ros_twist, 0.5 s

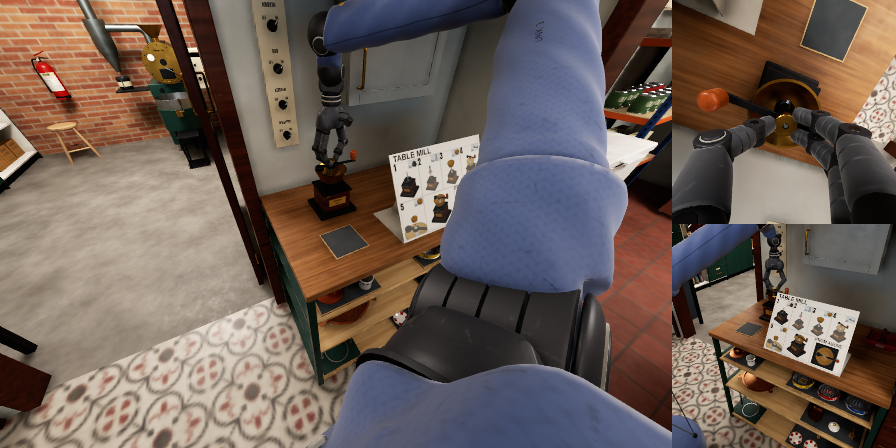R 677 -627 216, 1 1 -100, 3 100 1, 19, tips 0 -22 176, 15 20 177, -15 20 177. Base. Head -46 40. Camera 115 -70 577, 53 -55 -65, -72 -70 0

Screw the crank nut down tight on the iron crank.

twist: {linear: {x: -0.003, y: 0.001, z: -0.001}, angular: {x: 0.01, y: 0.00, z: -1.68}}
gripper: {position: 0.005}
thumb: {thumb_x: 0.000, thumb_y: 0.000, thumb_z: 0.000}
index: {index_x: 0.000, index_y: 0.000, index_z: 0.000}
middle: {middle_x: 0.000, middle_y: 0.000, middle_z: 0.000}
cmd_vel: {linear: {x: 0.000, y: 0.000}, angular: {z: 0.000}}
head: {pan: 0.00, tilt: 0.00}
